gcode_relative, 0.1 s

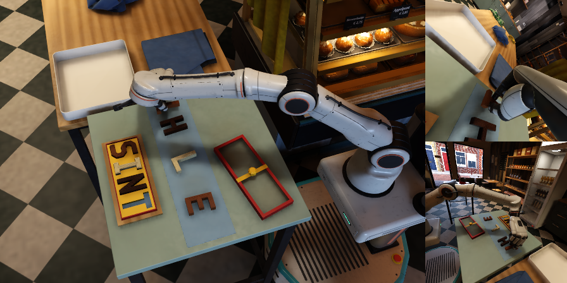R 644 -448 909, -28 -3 -96, -9 -99 6, 1, tips 21 50 176, 23 81 178, 9 64 89, -15 61 80, -31 59 72. Base. Camera 783 479 1995, -19 -54 -82, -95 31 2

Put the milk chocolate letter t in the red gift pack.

G91 G1 X5.1 Y11.2 Z7.4 A0.0 B-0.2 C6.1 S0.0
